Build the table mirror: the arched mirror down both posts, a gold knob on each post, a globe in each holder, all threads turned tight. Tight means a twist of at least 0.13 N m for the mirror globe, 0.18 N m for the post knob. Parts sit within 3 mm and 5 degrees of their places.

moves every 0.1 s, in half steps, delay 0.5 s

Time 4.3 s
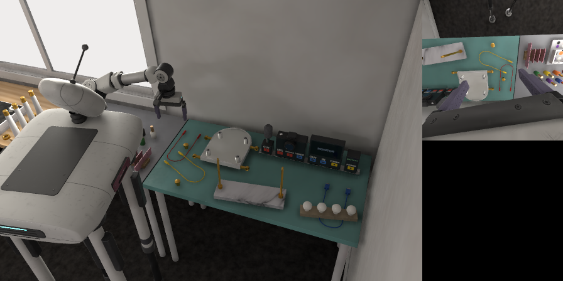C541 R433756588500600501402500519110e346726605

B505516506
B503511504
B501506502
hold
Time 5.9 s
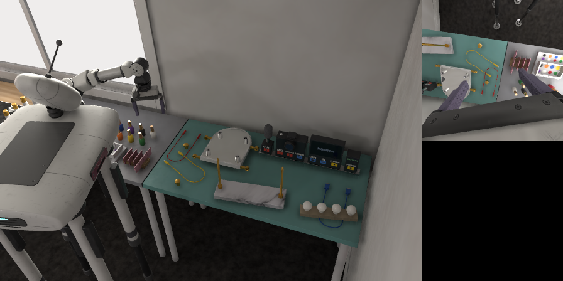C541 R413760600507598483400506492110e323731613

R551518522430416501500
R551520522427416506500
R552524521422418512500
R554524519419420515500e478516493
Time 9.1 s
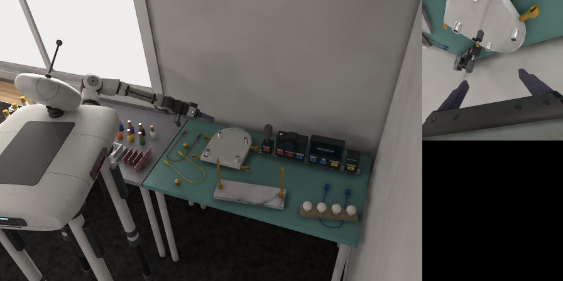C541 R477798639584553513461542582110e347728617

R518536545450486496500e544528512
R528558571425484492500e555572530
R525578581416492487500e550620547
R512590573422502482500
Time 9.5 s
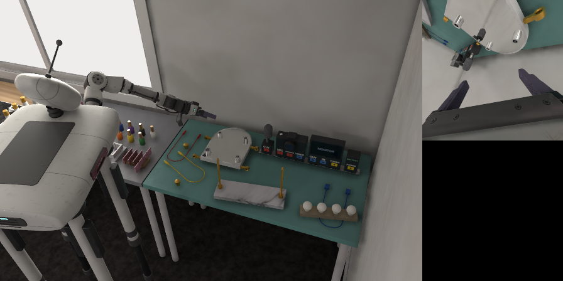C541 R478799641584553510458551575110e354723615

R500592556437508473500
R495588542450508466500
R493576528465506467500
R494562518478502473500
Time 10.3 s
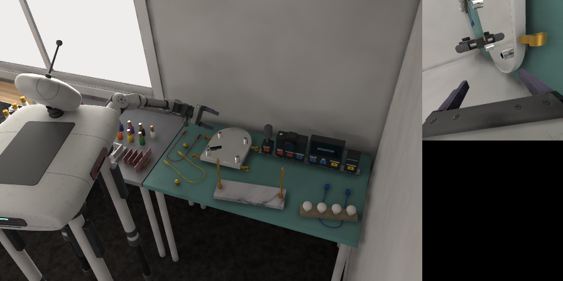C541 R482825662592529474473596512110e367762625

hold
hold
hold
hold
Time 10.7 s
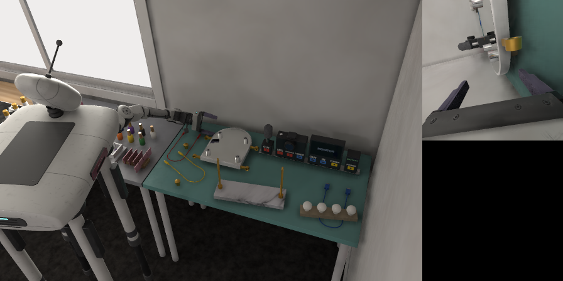C541 R481833664594518472483598505110e370779625

R508502499
R517504498503500500500
R527504495
R531504493
R536502490
R539502490
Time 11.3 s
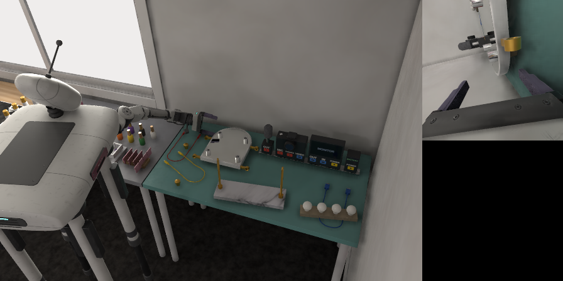C541 R482833664594517472483599505110e370780624

R540502488
R540502488
R537500488
R536498490
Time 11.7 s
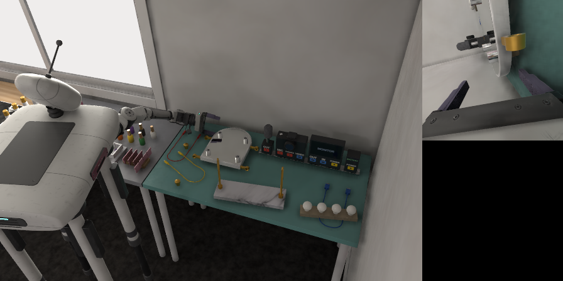C541 R487834663594517472484598506110e375783623

R526500493
R518500494
R507500498
R503500500
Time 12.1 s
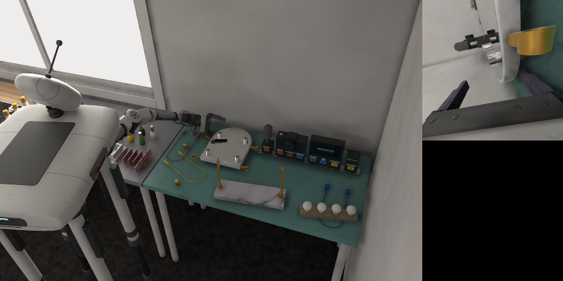C541 R495834661594517472484598506110e382785620

hold
R501502498500502500460
R500500500500502500460
R500500500500500500460
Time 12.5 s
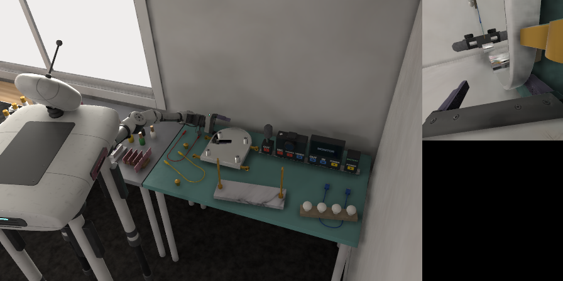C541 R500834659594517472484598506110e385786619

hold
R500500500500500500460
R501496498500500500460
R501496498500500500460
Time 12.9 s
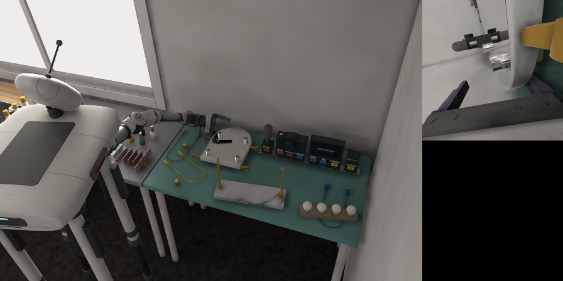C541 R500834659594517472484599506110e386786618

R500496500500500500460
R500498500500500500460
R500500500500500500464
hold
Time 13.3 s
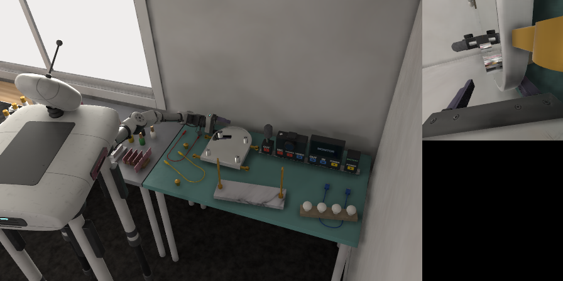C541 R500834659594517472484599506077e386787618

hold
hold
hold
hold
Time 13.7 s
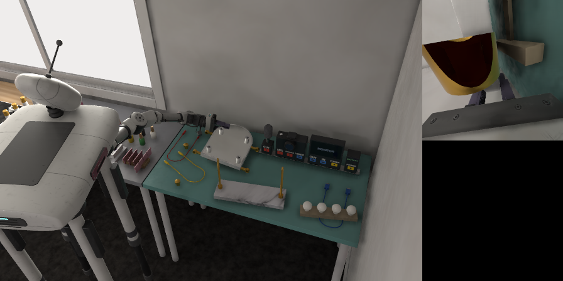C541 R500835659594518472484598507024e386787618

hold
R497494500
R497492500
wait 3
R498474499505502497500e498476506
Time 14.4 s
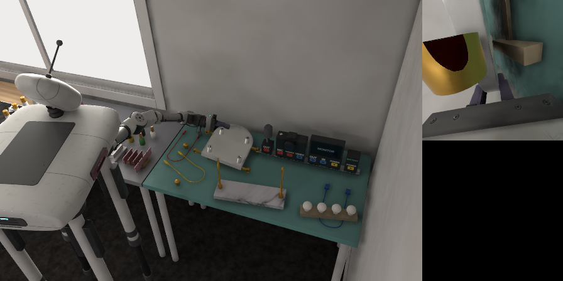C541 R500835659594518472484598507024e386787618

R498452499518504494500e489462514
R498430499527506491500e481450518
R498422499530508488500e476454514
R498418499531508486500e480448512
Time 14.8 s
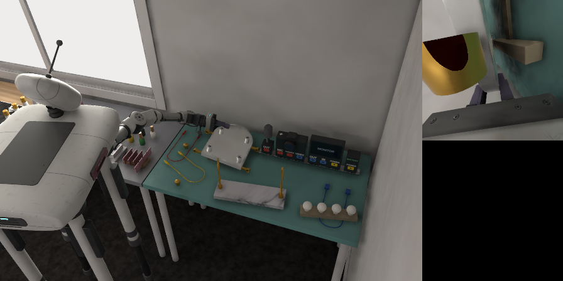C541 R500834659594518472484598508024e386786619

R498416499530508488500e480450510
R497414495523506490500
R495408493516504492500
R492396484505502494500
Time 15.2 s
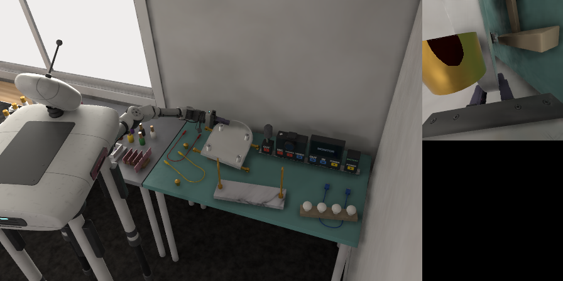C541 R500825659594518473488596524024e383779621

R490386477
R488376470
R486374469e469410491
R485372468
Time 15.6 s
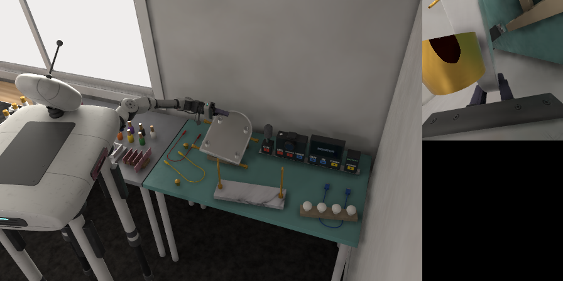C541 R500809659594519472496589546024e378768623

R486374466
R486380469
R489392471e472448483
R490420480
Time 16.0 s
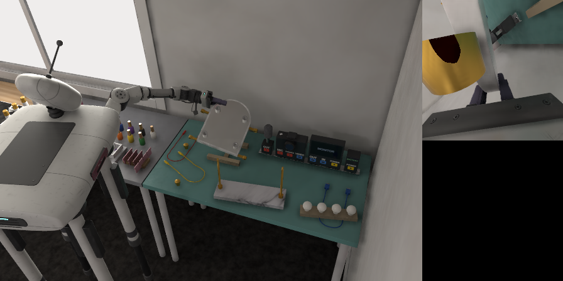C541 R498784653594518472497588548024e369749623

R494446488
R497474495
hold
hold
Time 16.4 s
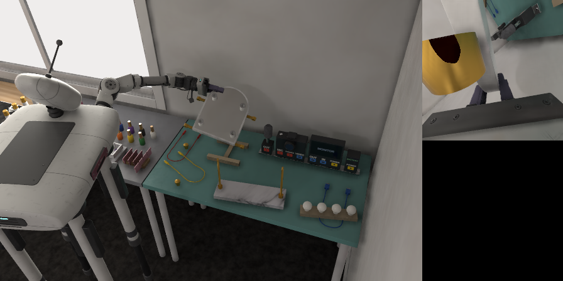C541 R495761647594518472497587548024e364733619

hold
R498494499491500498500
hold
R498494499491500498500 B499499497
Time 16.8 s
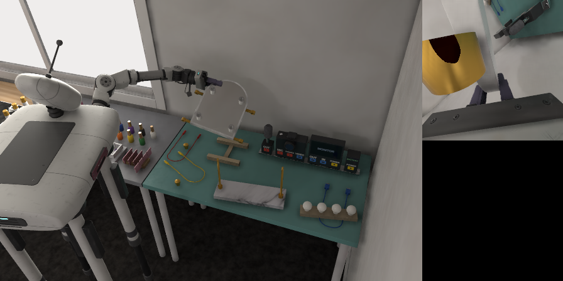C541 R494755645594518472497587549024e362730617

R500496500491500498500 B498497490
B496495479
R502496497 B494493467
B491490456
B489488446
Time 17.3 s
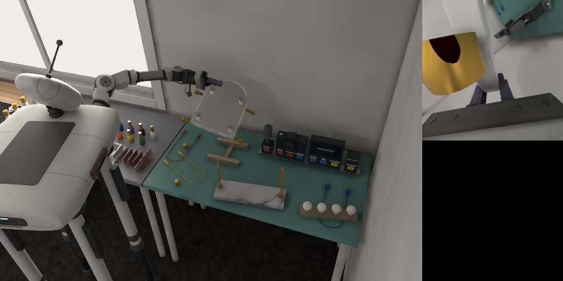C541 R494755645594518472498588548024e362730617

B487486438
B485484430
B484483424
B483482420
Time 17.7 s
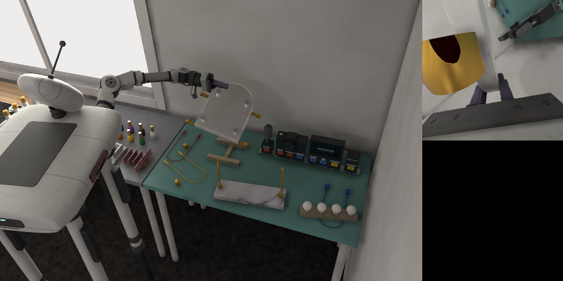C541 R507755633592517466501588547024e376730613

B483482417
B482482416
B482482417
B483482419
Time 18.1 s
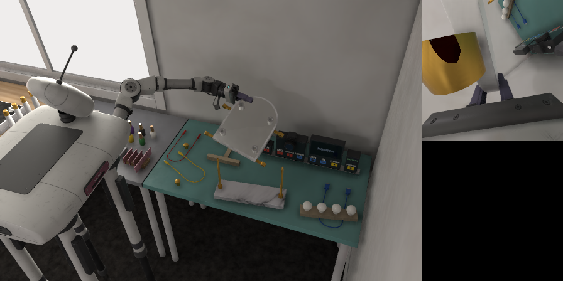C541 R536755595585517450509588546024e406730598

B484483424
R497496500 B486485429
R496496502494500501500 B487486437
R496494502 B489488445
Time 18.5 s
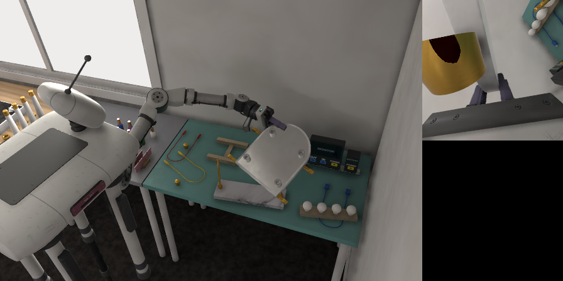C541 R564755540571517432519588542024e437730572

R498496503493500502500 B491490455
B493492466
B495495477
B498497489
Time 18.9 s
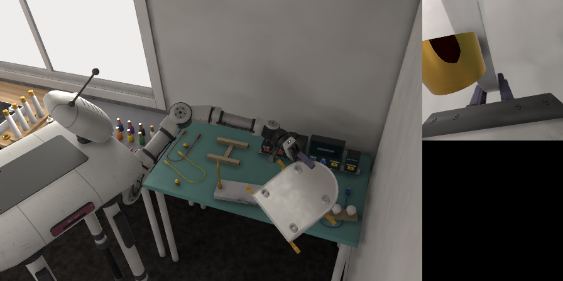C541 R578755485556517419528588538024e460731545

hold
hold
hold
hold
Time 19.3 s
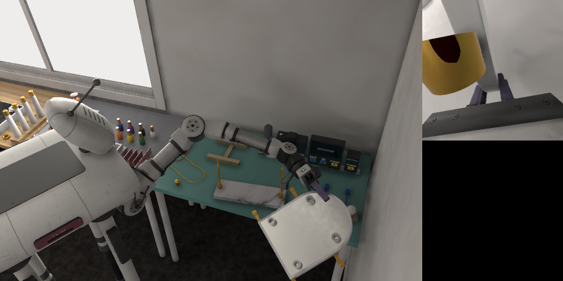C541 R580755455546516413532588534024e468731531

R488490521495496493500
R477486548497492485500e461514556
R464478578498488480500e441514576
R455472587499490479500e432514577
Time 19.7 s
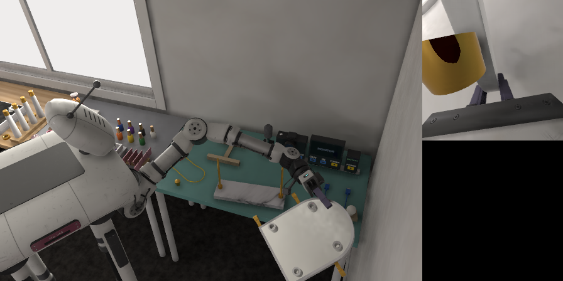C541 R581755451545516412533588533024e469731528

R450470593500490480500e422514576
R447472596500490480500e419528577
R448470599500488480500e416532571
R448470599500486480500e413524562
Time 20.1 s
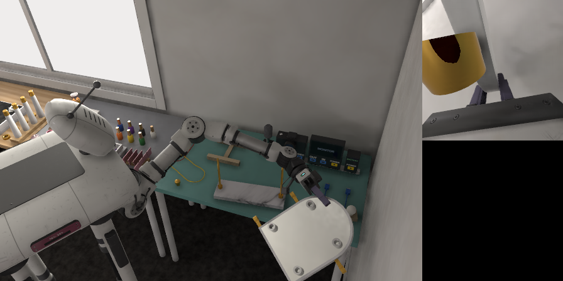C541 R579754455549514414537586535024e466732533

R445470596505486481500e409514551
R443470595506484479500
R442470594509482479500
R442470594510482477500
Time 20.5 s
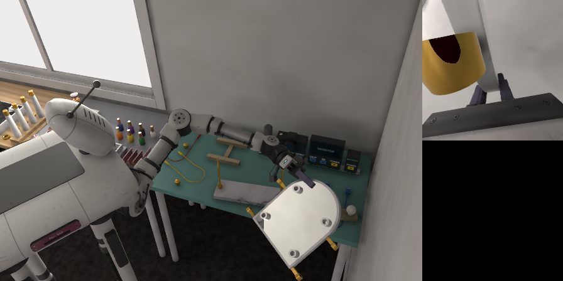C541 R570750473557509418548577542024e451734548

R438470591513482477500
R437468590513480474500
R435466589514478476500
R432466589513478477500
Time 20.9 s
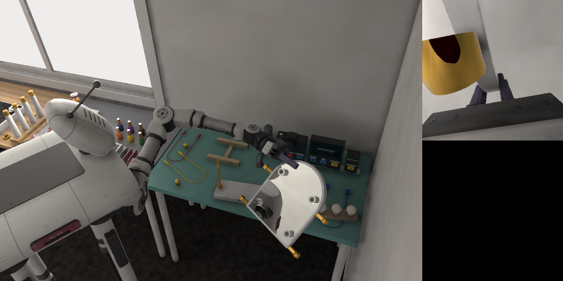C541 R559745492566506425554566552024e433737559

R431466588514478478500
R432466587514478478500
R432466587516478480500
R432464587515476481500
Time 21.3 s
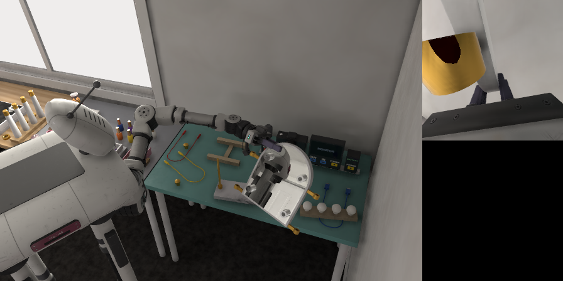C541 R547740511576502435555550567024e413739564

R431466588515476481500
R433468585516476482500
R438474579516476482500
R448480566515478484500
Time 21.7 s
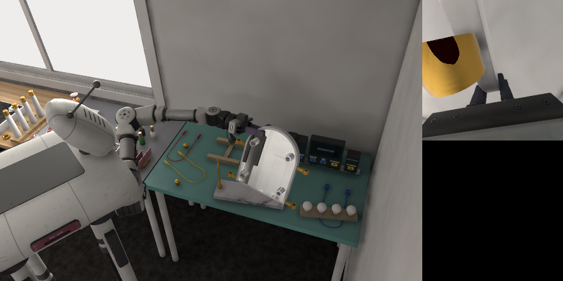C541 R533734528585499448550532580024e393741565

R461488546511484486500
R477492530507490491500
R490494513503494492500
hold
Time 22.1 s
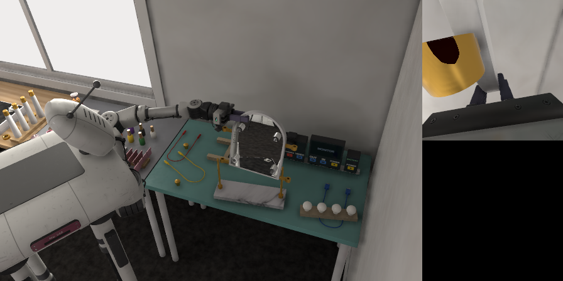C541 R519728546592495462538516591024e376742561

hold
R498496499499500494500
R498496499501500493500
hold
